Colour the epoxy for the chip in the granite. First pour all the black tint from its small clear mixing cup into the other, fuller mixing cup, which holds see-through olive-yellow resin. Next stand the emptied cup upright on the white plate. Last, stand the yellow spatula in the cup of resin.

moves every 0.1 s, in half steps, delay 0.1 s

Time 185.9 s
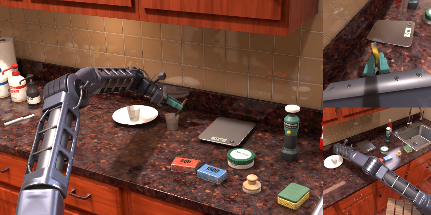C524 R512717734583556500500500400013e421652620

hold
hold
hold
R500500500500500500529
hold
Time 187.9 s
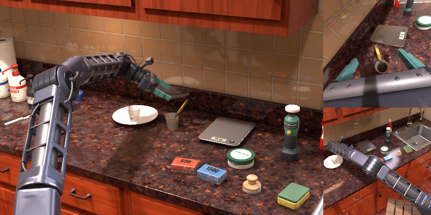C524 R499698734583556500500500400110e414642616

R492474499
hold
hold
hold
hold
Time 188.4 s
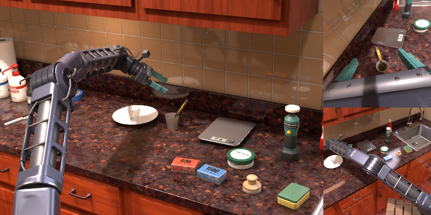C524 R497693734583556500500500400110e414641615

hold
hold
hold
hold
hold
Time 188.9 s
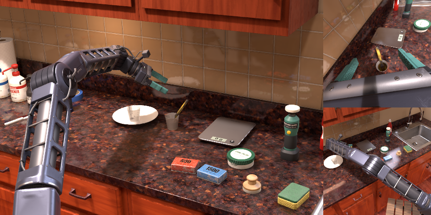C524 R497693734583556500500500400110e414641615

hold
hold
hold
hold
hold
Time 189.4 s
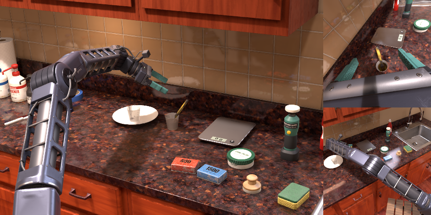C524 R497693734583556500500500400110e414641615

hold
hold
hold
hold
hold
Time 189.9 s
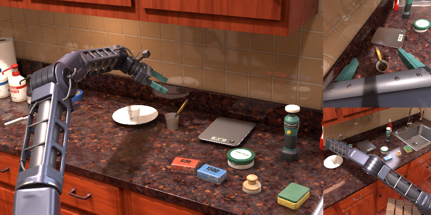C524 R497693734583556500500500400110e414641615

done
